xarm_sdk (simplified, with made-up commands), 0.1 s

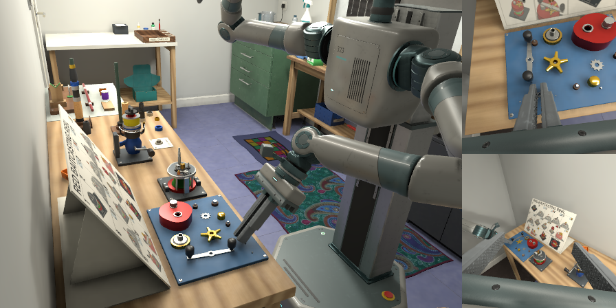R 458 -266 497, 62 66 -42, 65 -73 -20, 128. L 614 266 24, 60 -3 -80, -4 -100 0, 7. Base. Camera 952 870 575, -40 -80 -45, -91 42 5
right.set_servo_cartesian([457.9, -265.7, 497.5, -154.4, -62.4, 18.5])
right.set_gripper_position(850)
left.set_servo_cartesian([614.0, 265.8, 24.0, 179.9, -36.7, -2.3])
left.set_gripper_position(49)
base.move(0.0, 0.0, 0.0)

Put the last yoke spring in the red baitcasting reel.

right.set_servo_cartesian([457.8, -265.6, 497.6, -154.4, -62.4, 18.5])
left.set_servo_cartesian([616.0, 255.7, 55.5, 179.9, -36.7, -2.3])
left.set_gripper_position(45)
base.move(0.2, 0.2, 0.0)
